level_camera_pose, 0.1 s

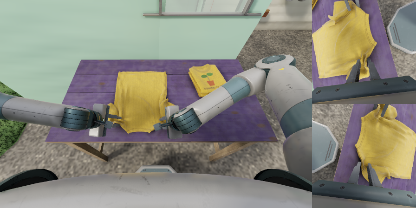R 34 627 275, -26 90 36, -9 -39 91, 26. L -195 626 284, 26 89 37, -9 40 -91, 26. Base. Head 0 58. Camera 651, 0 85 53, 100 0 0
R509657319474590536491461591026 L451656321526589537491540409026 B500500500 E500500

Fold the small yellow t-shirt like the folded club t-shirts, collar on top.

R508656319474590536491461591027 L451656321526589537491540409027
